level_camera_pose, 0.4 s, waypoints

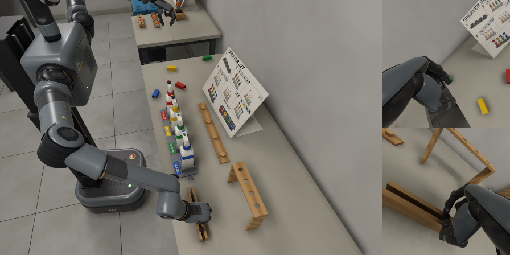R 29 905 314, 0 100 -1, 99 0 16, 5, tips 17 30 107, 25 59 109, 6 44 67, -13 41 59. L -141 637 1335, -1 100 1, -100 -1 -9, 28, tips 17 -24 123, 26 -69 124, 6 -69 124, -13 -40 67. Base. Camera 1720, 0 76 65, 100 0 0
R507726328500600499599500516005t500500500i500500500m500500500r500500500 L465659584499600501400499491028t500500500i500500500m500500500r500500500 B500500500

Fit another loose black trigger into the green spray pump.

R507710329500600499599500516000t501504499i499493496m500501497r500501498 L465659584499600501400499491029i500500501
